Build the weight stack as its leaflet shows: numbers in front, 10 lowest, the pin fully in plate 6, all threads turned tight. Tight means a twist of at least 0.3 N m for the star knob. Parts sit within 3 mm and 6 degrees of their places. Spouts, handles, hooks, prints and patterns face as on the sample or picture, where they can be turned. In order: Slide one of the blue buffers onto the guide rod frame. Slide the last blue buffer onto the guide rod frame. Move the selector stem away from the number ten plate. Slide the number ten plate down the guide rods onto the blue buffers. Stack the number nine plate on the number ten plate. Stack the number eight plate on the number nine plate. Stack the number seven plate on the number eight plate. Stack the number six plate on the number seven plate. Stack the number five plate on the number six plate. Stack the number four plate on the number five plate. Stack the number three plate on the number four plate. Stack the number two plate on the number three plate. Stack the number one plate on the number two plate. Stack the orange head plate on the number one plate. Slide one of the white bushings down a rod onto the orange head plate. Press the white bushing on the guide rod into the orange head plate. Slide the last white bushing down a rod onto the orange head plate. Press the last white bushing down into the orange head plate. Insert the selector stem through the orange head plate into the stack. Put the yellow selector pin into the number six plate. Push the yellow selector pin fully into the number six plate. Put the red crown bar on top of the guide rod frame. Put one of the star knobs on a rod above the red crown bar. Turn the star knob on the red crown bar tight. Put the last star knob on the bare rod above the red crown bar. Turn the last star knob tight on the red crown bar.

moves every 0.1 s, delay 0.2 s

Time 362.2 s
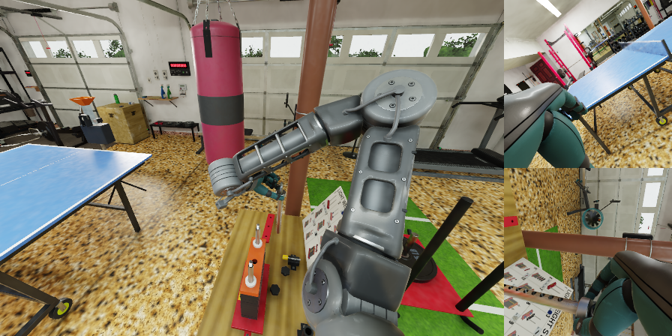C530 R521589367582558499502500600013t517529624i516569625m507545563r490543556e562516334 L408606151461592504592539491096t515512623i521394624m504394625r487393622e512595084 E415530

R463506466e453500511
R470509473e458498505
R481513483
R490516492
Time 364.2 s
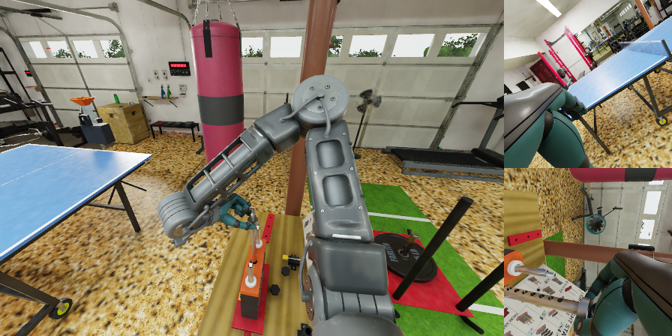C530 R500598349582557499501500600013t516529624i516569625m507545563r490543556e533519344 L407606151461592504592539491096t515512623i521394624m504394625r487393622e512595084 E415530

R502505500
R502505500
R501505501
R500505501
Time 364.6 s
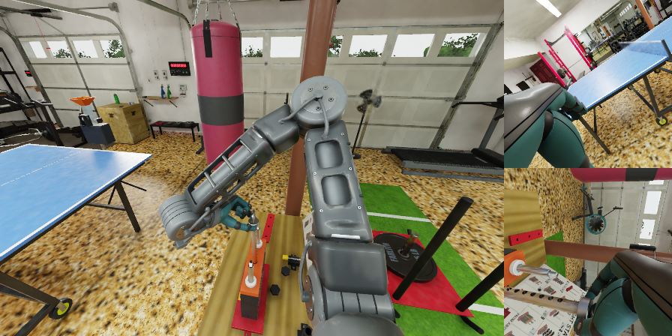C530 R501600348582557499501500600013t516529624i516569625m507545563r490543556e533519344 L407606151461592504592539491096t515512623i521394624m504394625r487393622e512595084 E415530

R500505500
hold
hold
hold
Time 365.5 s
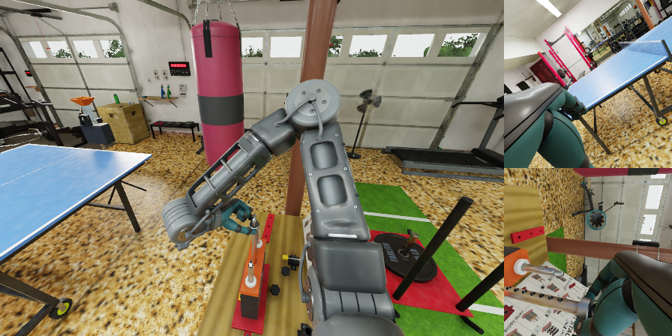C530 R501604349582557496505500600013t516529624i516569625m507545563r490543556e530521346 L407606151461592504592539491096t515512623i521394624m504394625r487393622e512595084 E415530

R500540500e468507499
R500541500e470514504
R500541500e474522509
R500541500e476525510
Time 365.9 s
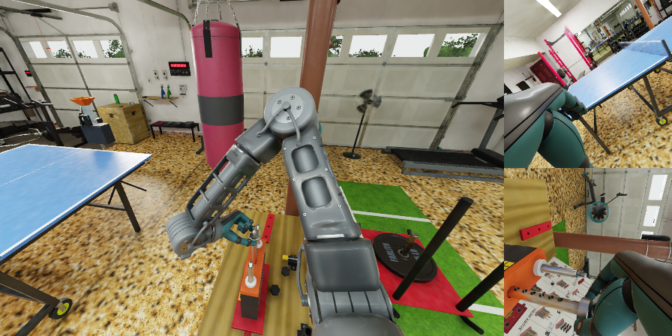C530 R502618348582557492510500600013t516529624i516569625m507545563r490543556e520525347 L407606151461592504592539491096t515512623i521394624m504394625r487393622e512595084 E415530

R500541500
R500533500
R500525500
R499516501
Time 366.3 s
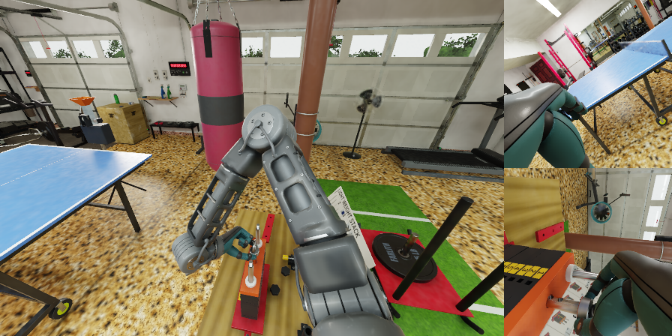C530 R502635348582557492510500600013t516529624i516569625m507545563r490543556e510534351 L408606151461592504592539491096t515512623i521394624m504394625r487393622e512595084 E415530

R499510500
R499504500
hold
hold
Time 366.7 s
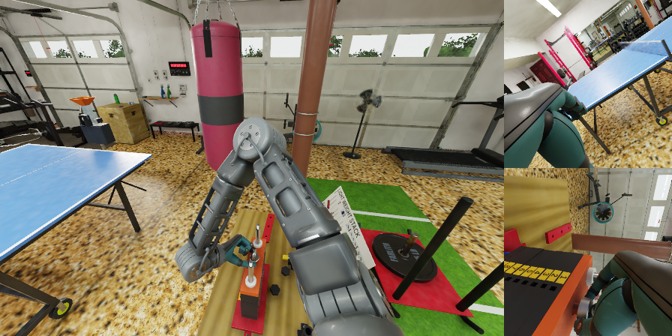C530 R502643348582557492510500600013t516529624i516569625m507545563r490543556e505540353 L407606151461592504592539491096t515512623i521394624m504394625r487393622e512595084 E415530

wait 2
R500500500t500510498i501490498
Rt500499500i500499500
Rt500498500i500502500
Rt499496500i500504500
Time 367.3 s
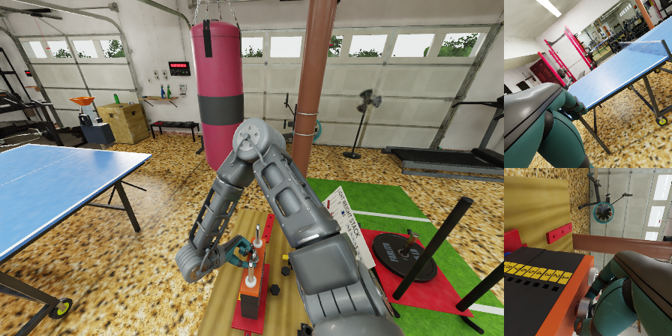C530 R502643348582557492510500600013t516529624i516569625m507545563r490543556e505540353 L407606151461592504592539491096t515512623i521394624m504394625r487393622e512595084 E415530

Rt499492500i500506500m500499503r500499502
Rm500500506r500498506
Ri500501500m500500506r500497507
Rm500500506r500498506
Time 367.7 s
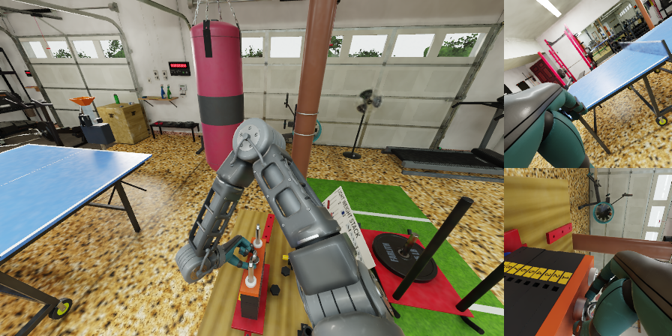C530 R502643348582557492510500600018t516525625i516572626m507545563r490543556e505540353 L407606151461592504592539491096t515512623i521394624m504394625r487393622e512595084 E415530

R498495500t500496500i500503500m500499505r500499504
R495487501t500496500m500499504r500500503
R491476500500499500500
R488466500500497500500
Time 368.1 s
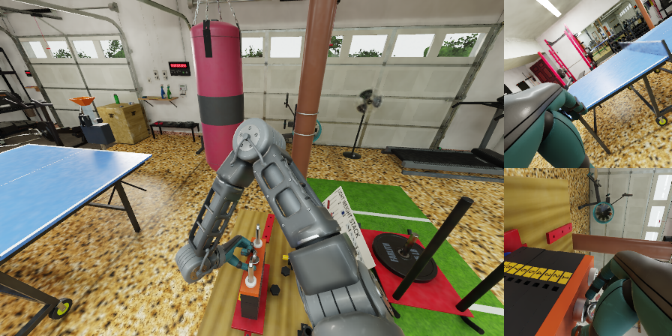C530 R502643348582557492510500600026t515519625i516575626m507544572r490540564e505540353 L407606151461592504592539491096t515512623i521394624m504394625r487393622e512595084 E415530

R487461498500493500500
R488462496500489500500
R490469495500489500500
R492477497500491499500
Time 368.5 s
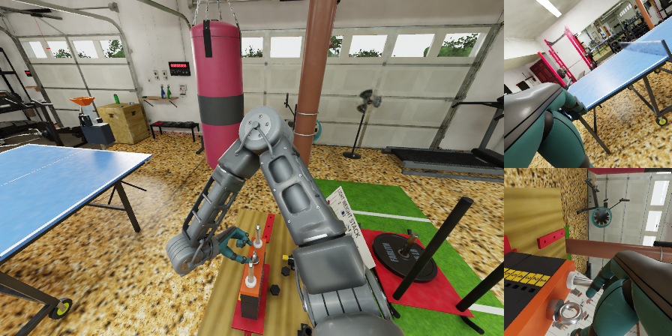C530 R497630349582557496505500600030t515516625i516578626m506543574r490540566e510532350 L407606151461592504592539491096t515512623i521394624m504394625r487393622e512595084 E415530

R495486498500494499500
hold
hold
hold
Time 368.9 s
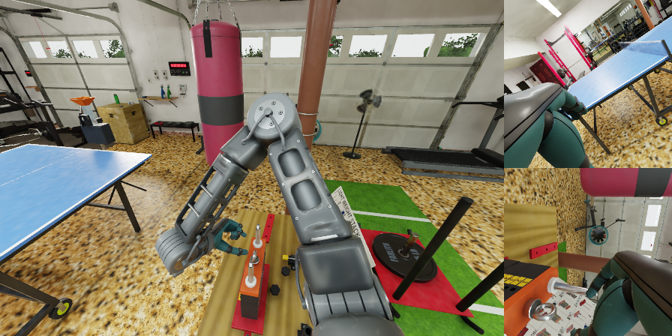C530 R494621348582557506493500600030t515516625i516578626m506543574r490540566e513526347 L407606151461592504592539491096t515512623i521394624m504394625r487393622e512595084 E415530

R503508502500503500500
R506517503500507500500
R509526504500511500500
R510530504500512500500t500503500i500498500
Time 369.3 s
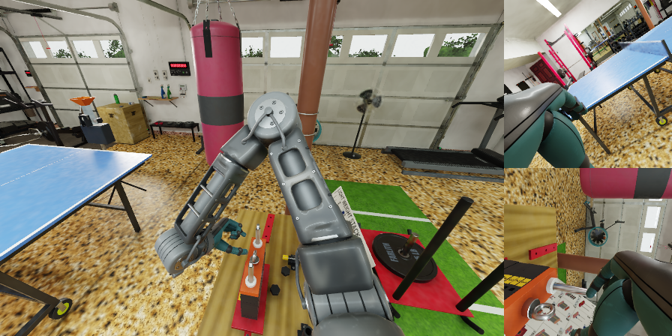C530 R494621348582557506493500600030t515515625i516578626m506543574r490540566e513527347 L407606151461592504592539491096t515512623i521394624m504394625r487393622e512595084 E415530

R510529503500509500500t500501500
R508525502500506500500
R507521501e491511503
R506520500
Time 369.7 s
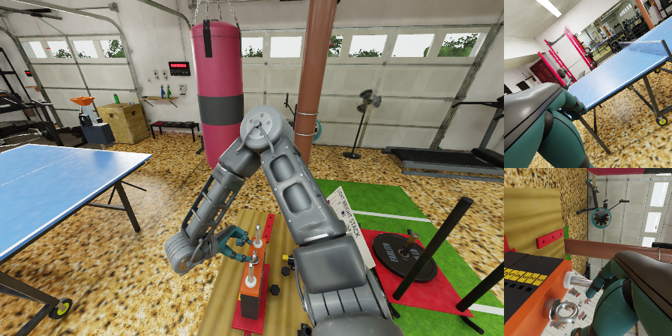C530 R498632349582557494507500600028t515517625i516577626m506543574r490540566e509534351 L407606151461592504592539491096t515512623i521394624m504394625r487393622e512595084 E415530

R506518499
R505516499
R504510500
R502505500
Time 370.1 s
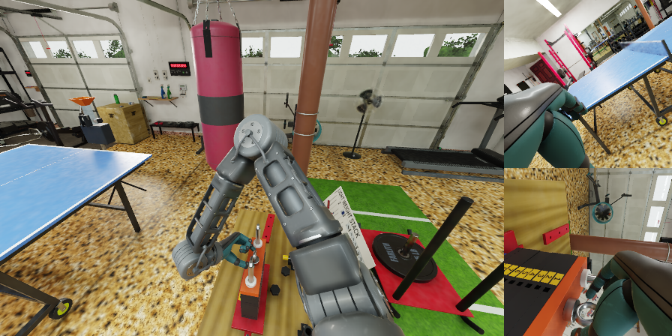C530 R501640349582557492510500600028t515517625i516577626m506543574r490540566e506539352 L407606151461592504592539491096t515512623i521394624m504394625r487393622e512595084 E415530

R501502500
hold
hold
Rt500505500i500494500
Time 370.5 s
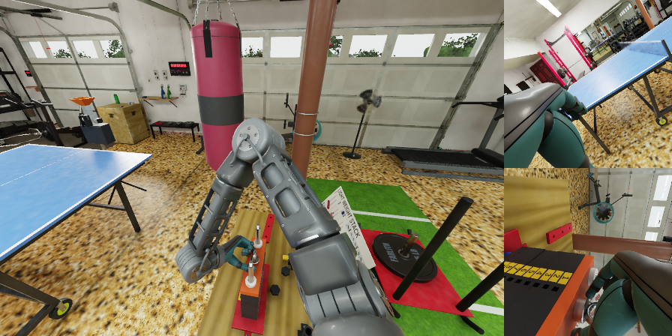C530 R502643348582557492510500600028t515517625i516577626m506543574r490540566e505540353 L407606151461592504592539491096t515512623i521394624m504394625r487393622e512595084 E415530

hold
Rt500505500i500494500
Rt500505500i500494500
Rt500504500i500494500
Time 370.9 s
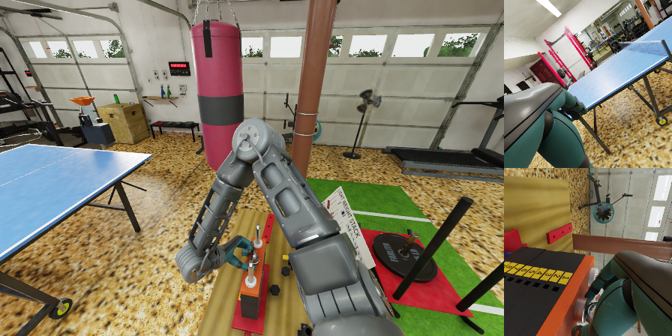C530 R502643348582557492510500600023t515520625i516572626m507543574r490540566e505540353 L407606151461592504592539491096t515512623i521394624m504394625r487393622e512595084 E415530

Rt500505500i500499500
Rt500505500
Rt500505500
Rt500501499i500497499
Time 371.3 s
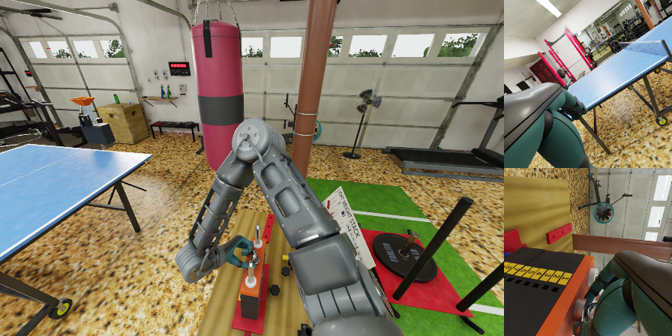C530 R502643349582557492510500600016t515526625i515569626m507543574r490540566e505540353 L407606151461592504592539491096t515512623i521394624m504394625r487393622e512595084 E415530

Rt500507498i500489497r500500499
Rt501514496i502482495m500500497r500500497
Rt502520494i503478493
Ri503479494m500500497r500500497
Rm500500497r500500497
Rm500500497
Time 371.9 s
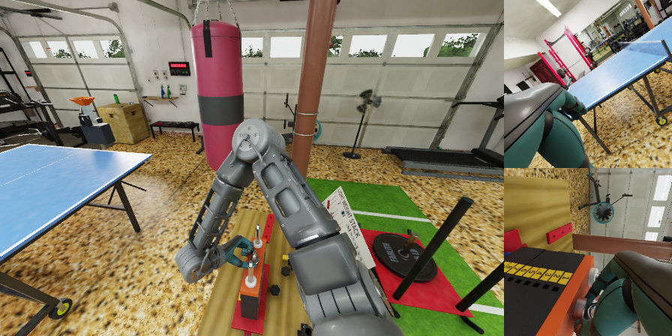C530 R502643349582557492510500600012t515528624i515568625m507543571r490540563e505540353 L407606151461592504592539491096t515512623i521394624m504394625r487393622e512595084 E415530

Rt501519494m500500497r500500497
hold
Rm500500497r500501497
R500500499500497500500
R500500499500493500500m500500497r500501498
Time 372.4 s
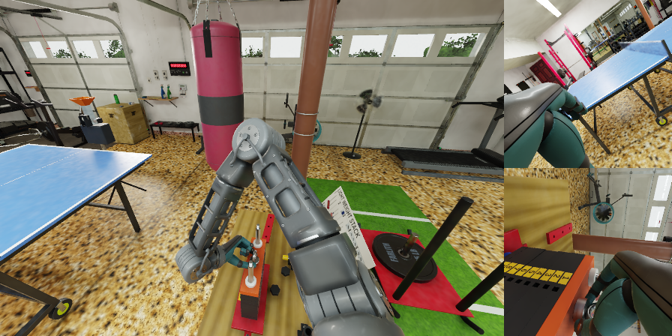C530 R502643349582557492510500600012t515528624i515567625m507543568r490540559e505540353 L407606151461592504592539491096t515512623i521394624m504394625r487393622e512595084 E415530

R500500498500491500500
R500500498500492500500
R500500499500495500500m500501499r500502499
hold
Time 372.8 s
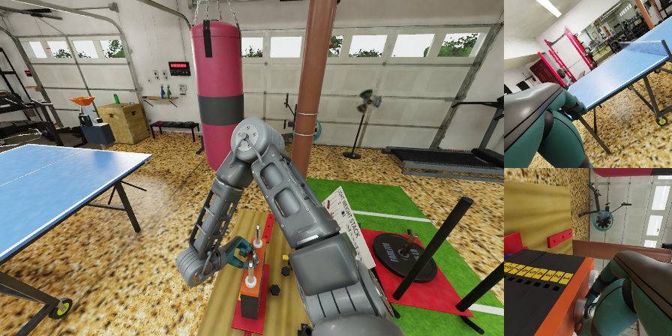C530 R502643349582557497504500600012t515528624i515567625m507543564r490541557e504540352 L407606151461592504592539491096t515512623i521394624m504394625r487393622e512595084 E415530

hold
Rt501514496i503484496
Rt500505499i501495499
Rt500499500i500501500r500499500
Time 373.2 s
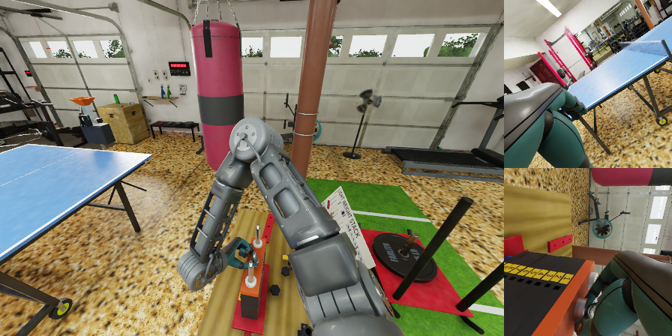C530 R502643348582557502497500600013t515528624i515568625m507544563r490543556e504539351 L407606151461592504592539491096t515512623i521394624m504394625r487393622e512595084 E415530

Rt500497500i500503500
Rt500495500i500504500
Rt500492500i500506500m500499505r500499505
Rt500494500i500504500m500500506r500499505
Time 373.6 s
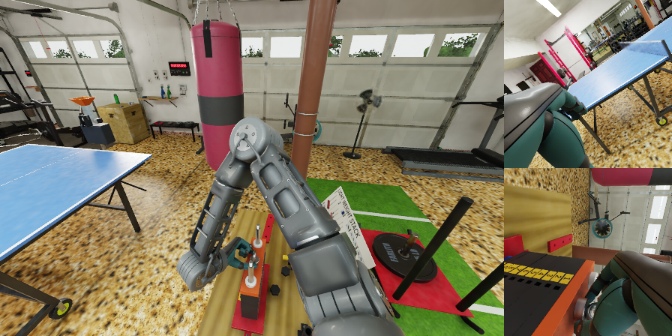C530 R502643348582557502497500600016t515527624i515570626m507544563r490543556e504539351 L407606151461592504592539491096t515512623i521394624m504394625r487393622e512595084 E415530

Rm499501507r500499505
R500498500t500495500i500503500m499500506r500499505
R497491500m500499505r500499505
R494483500m500500502
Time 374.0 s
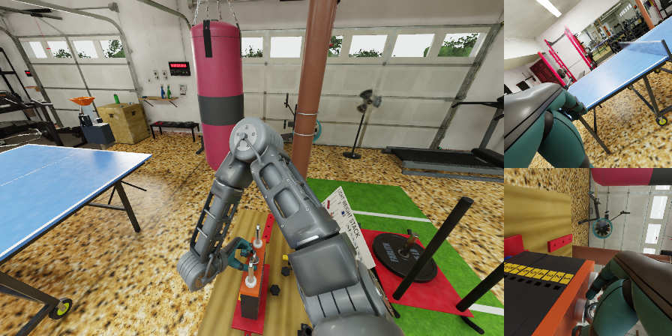C530 R502643348582557502498500600025t515520624i515575626m506544570r490541561e504539351 L407606151461592504592539491096t515512623i521394624m504394625r487393622e512595084 E415530

R490472500500499500500m500500501r500500502
R488465499m500500501
R487462498500497500500
R487465497500496500500
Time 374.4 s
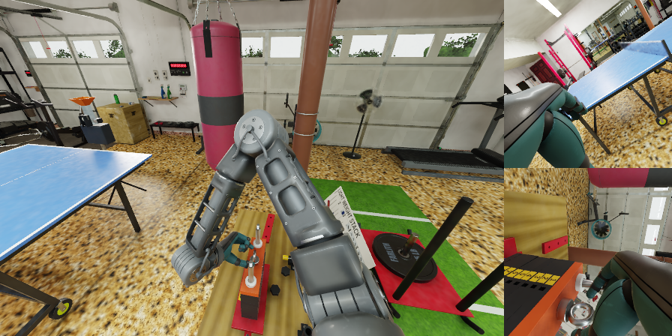C530 R499635348582557503497500600030t515516624i515578626m506544573r490540566e506535350 L407606151461592504592539491096t515512623i521394624m504394625r487393622e512595084 E415530

R490472498500496500500
R493479499500497499500
R497489499
hold
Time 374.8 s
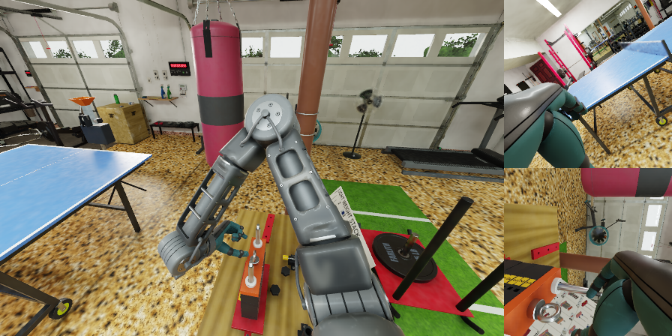C530 R494622348581558507492500600030t515516624i515578626m506543574r490540566e512527347 L407606151461592504592539491096t515512623i521394624m504394625r487393622e512595084 E415530

R500500500
hold
R500499501i500499500
R500494501501504502500t501506500i501493499m500500499
R501489502501508504500t500503500i500498500m500501500
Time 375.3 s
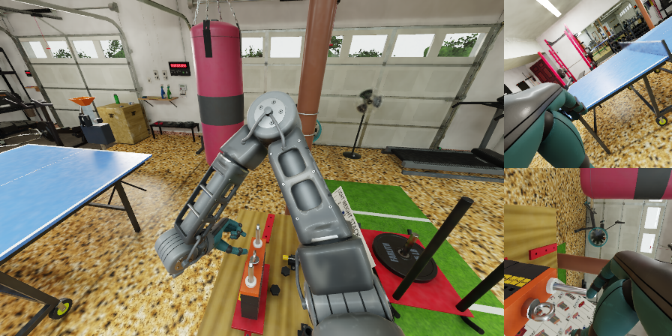C530 R494620348582557507491500600030t515516624i515578626m506543574r490540566e513526346 L407606151461592504592539491096t515512623i521394624m504394625r487393622e512595084 E415530

R503483504502513506500t501508499i501492499m500500499r500500499
R505481506503517507500t500499500i500502500m500500501r500500501
R508482509503519507500
R511485512504519507500r500500501e524492498
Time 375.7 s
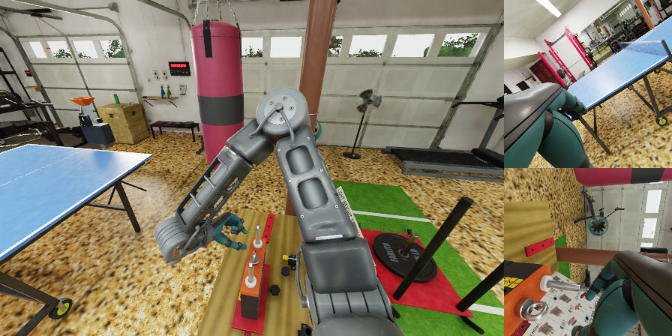C530 R494615348579562498504498600021t516521624i516572625m506544574r490540565e518524346 L407606151461592504592539491096t515512623i521394624m504394625r487393622e512595084 E415530

R514489515504519507500e524492497
R516492518505519507500
R518496520505519506500
R520498522506519506500
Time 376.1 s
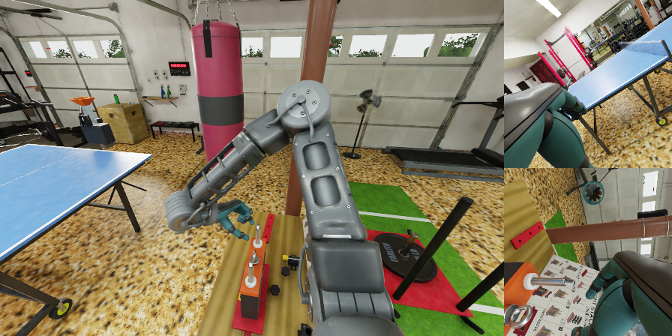C530 R499610353569570481532494595026t515518624i515575625m506544575r490540567e528521346 L407606151461592504592539491096t515512623i521394624m504394625r487393622e512595084 E415530

R521499522507518506500
R521499522507518505500
R521499521507519504500
R521499522507519504500
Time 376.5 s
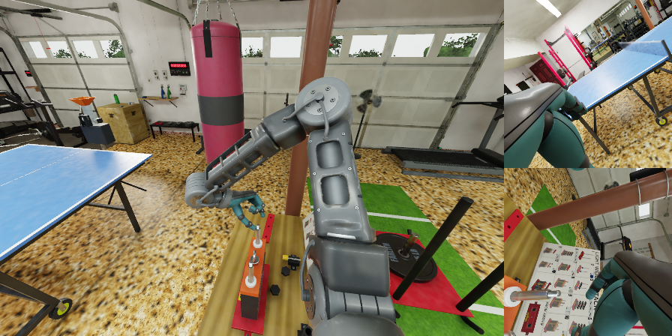C530 R506609361556578471556491582026t515518624i515575625m506544575r490540567e537520345 L407606151461592504592539491096t515512623i521394624m504394625r487393622e512595084 E415530

R521499522508519504500
R521499521508518503500
R521499521508518503500
R521500521508519502500
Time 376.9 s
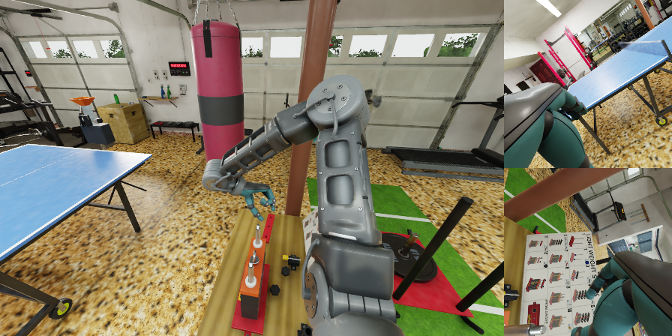C530 R513609369544583466574488566026t515518624i515575625m506544575r490540567e543519343 L407606151461592504592539491096t515512623i521394624m504394625r487393622e512595084 E415530

R521500521509519502500
R520500520509519501500
R519501519509518500500
R517504517508518500500
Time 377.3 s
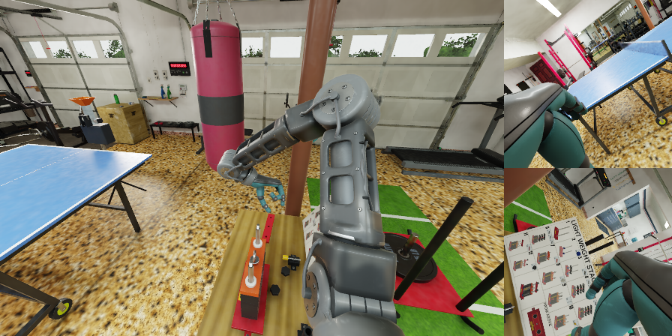C530 R523609378530589466591484539026t515518624i515575625m506544575r490540567e546518342 L407606151461592504592539491096t515512623i521394624m504394625r487393622e512595084 E415530

R515508514508519499500e495503504
R513511512508519499500
R510514510509519498500
R508517508509519498500
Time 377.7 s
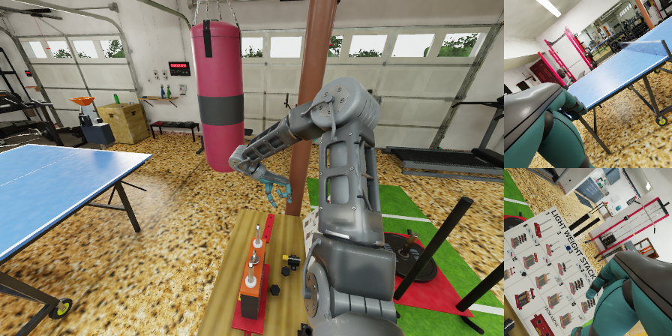C530 R529612385522593470597480511026t515518624i515575625m506544575r490540567e546519343 L407606151461592504592539491096t515512623i521394624m504394625r487393622e512595084 E415530

R506520505508518497500
R504523503508518497500
R502526501508519496500
R500527500507519496500
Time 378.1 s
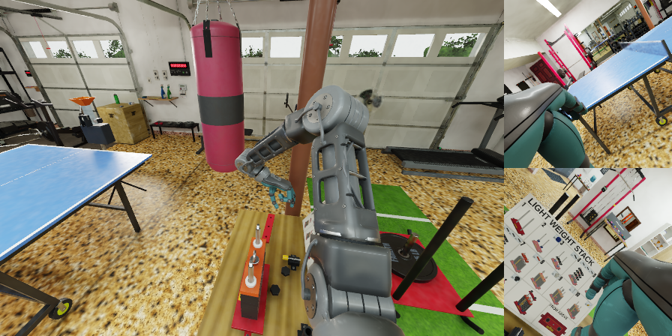C530 R532619388518595476596477483026t515518624i515575625m506544575r490540567e543523347 L407606151461592504592539491096t515512623i521394624m504394625r487393622e512595084 E415530

R499528500507519496500
R500528500507519495500
R500529499506519494500
R500529499506518494500
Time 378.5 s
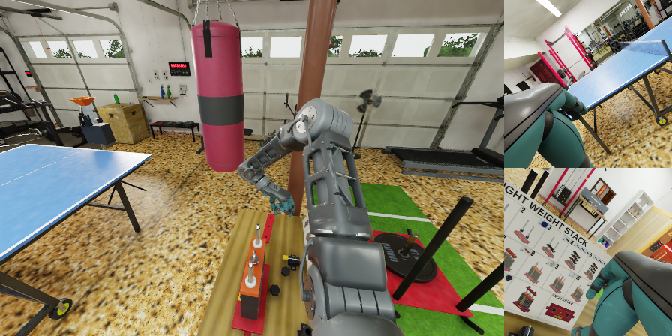C530 R532630388518596481586475455026t515518624i515575625m506544575r490540567e540530353 L407606151461592504592539491096t515512623i521394624m504394625r487393622e512595084 E415530

R499529500506518494500
R499528500505519494500
R499528500505519493500
R499528500504519493500
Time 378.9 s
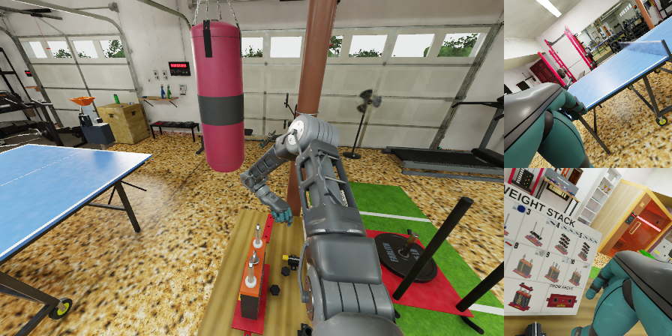C530 R533640388522596483571473435026t515518624i515575625m506544575r490540567e537539359 L407606151461592504592539491096t515512623i521394624m504394625r487393622e512595084 E415530

R499529500504519492500
R500529500503519492500
R500529500503518492500
R499529501502518492500
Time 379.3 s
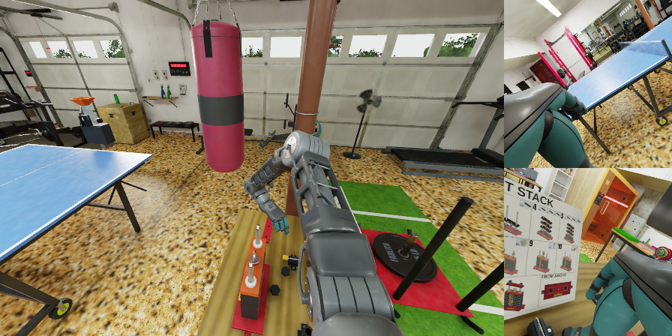C530 R532654388528594482544471415026t515518624i515575625m506544575r490540567e536551364 L407606151461592504592539491096t515512623i521394624m504394625r487393622e512595084 E415530

R499529501502519492500
R500529501501519492500
R500528501501518492500
R500527501500517493500
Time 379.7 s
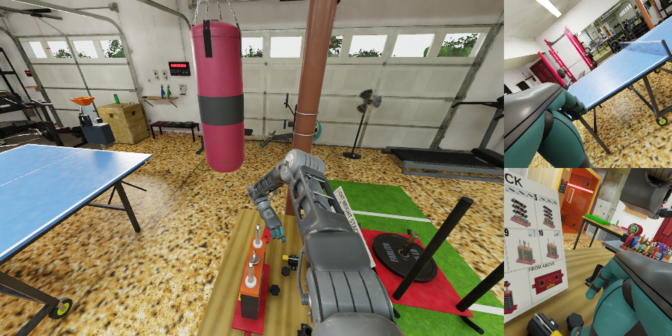C530 R532665388534591476517469406026t515518624i515575625m506544575r490540567e537566367 L407606151461592504592539491096t515512623i521394624m504394625r487393622e512595084 E415530

R499522501500514494500
R499516500500510496500
R499508500500505498500
hold
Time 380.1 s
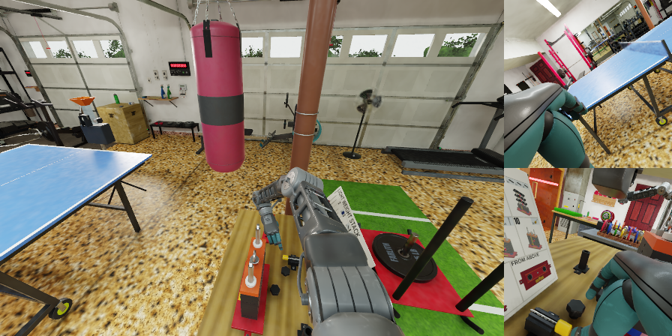C530 R533674388536588469494468405026t515518624i515575625m506544575r490540567e539582368 L407606151461592504592539491096t515512623i521394624m504394625r487393622e512595084 E415530

hold
hold
R505509497500502500500t500503500i500499500
R509518494500504500500t500508499i500494499m500500498r500500498
R512524492500505500500t500504500i500496500m500500499r500500499
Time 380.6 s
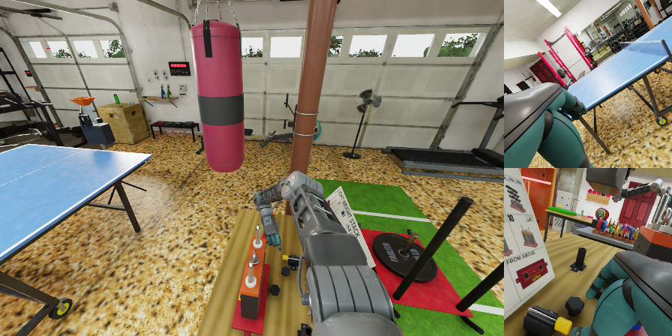C530 R532676388536587467490469406026t515518624i515575625m506544575r490540567e539585367 L407606151461592504592539491096t515512623i521394624m504394625r487393622e512595084 E415530

R511523492t500502500i500498500
R508521493500502500500t501507499i501493499m500500499r500500499
R506518494t500501500i500498500m500500501r500500501
R504512496t500507499i500493499m500500499r500500499
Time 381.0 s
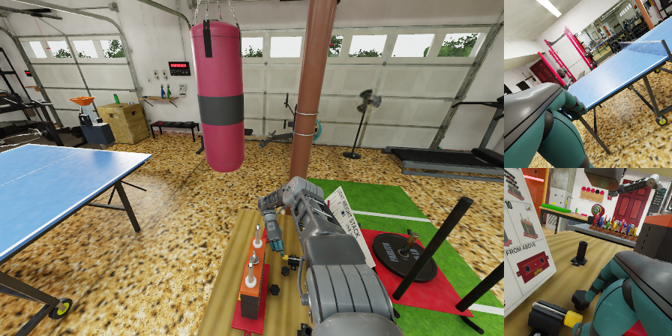C530 R536684385534587465485468406020t515523624i515572625m506543573r490540565e541591366 L407606151461592504592539491096t515512623i521394624m504394625r487393622e512595084 E415530

R503506498t499496501i499503501m500500501r500500501
R501503499501500500500m500500501
R501502499
hold
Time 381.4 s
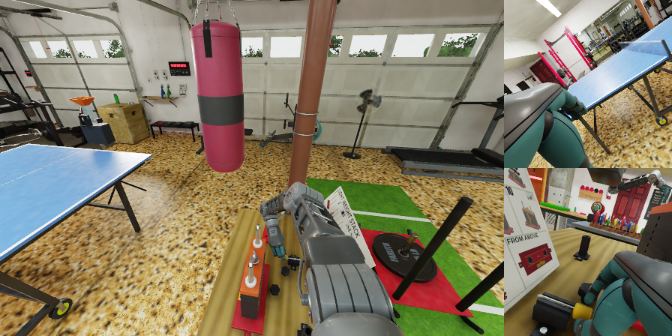C530 R538690383534587465484468407012t515528623i516567624m506543573r490540565e541595366 L407606151461592504592539491096t515512623i521394624m504394625r487393622e512595084 E415530

hold
Rt500506500i500495500
hold
Rt500506500i500495500
